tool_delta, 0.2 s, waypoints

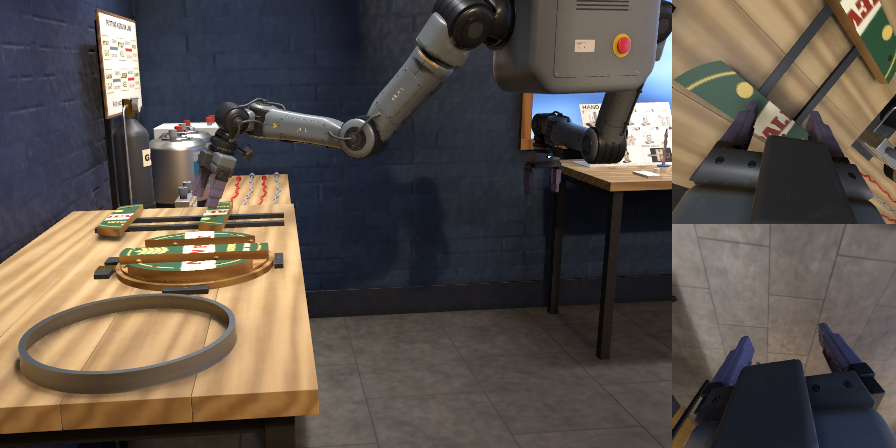R 657 404 2125, 0 100 0, 93 0 36, 94. L -333 317 1638, -37 93 -2, -56 -21 80, 72. Base. Camera 1208, 0 23 97, 100 2 0

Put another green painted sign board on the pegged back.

R500500500 L497500499505495483500 B500500500
